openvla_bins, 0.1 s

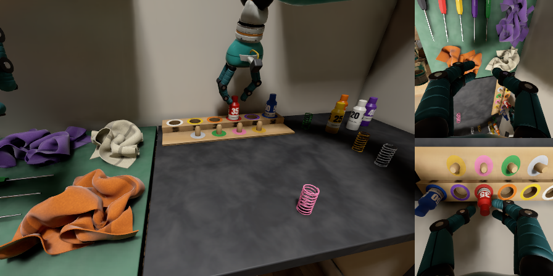R 81 -116 508, -7 72 69, -97 11 -21, 28, tips 0 -23 145, 12 22 146, -12 22 147. L -239 -52 200, -6 66 74, -17 -74 65, 30, tips 0 24 145, 12 -24 146, -12 -23 146. Base. Head -14 29. Camera 233, 0 -88 -48

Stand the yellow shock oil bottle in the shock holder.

128 125 127 128 128 128 58 128 128 128 128 128 128 128 128 128 128 128 128 128 128 128 60 128 128 128 128 128 128 128 128 128 128 128 128 128 128
